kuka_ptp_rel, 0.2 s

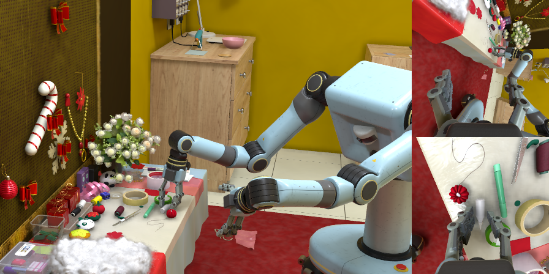R joints 56 23 84 21 -102 -36, 664 -405 14, 19 -2 -98, 54 -83 12, 30. L joints 90 -4 40 55 -100 -4, 748 13 176, -10 -82 -56, -27 -52 81, 104. Torso joints 10. Camera 1718 1274 883, -56 -78 -30, -82 57 4

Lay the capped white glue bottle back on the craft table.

R: PTP_REL {A1 -0.04, A2 0.03, A3 0.09, A4 0.04, A5 -0.05, A6 0.03}
R: GRIP(33.9)
